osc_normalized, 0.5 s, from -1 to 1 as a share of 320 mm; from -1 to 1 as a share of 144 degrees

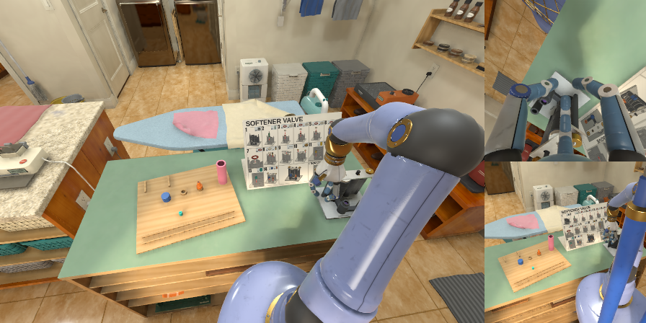R 412 -205 135, -16 -1 -99, 98 11 -16, 27, tips 0 -21 147, 19 10 146, -18 11 146. Base. Camera 20 140 750, 69 -9 -72, -13 -99 0

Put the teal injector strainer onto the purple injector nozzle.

[0.053, 0.430, -0.055, 0.003, -0.017, 0.000, 0.62, 0.000, 0.000, 0.000, 0.000, 0.000, 0.000, 0.000, 0.000, 0.000, 0.000, 0.000, 0.000]
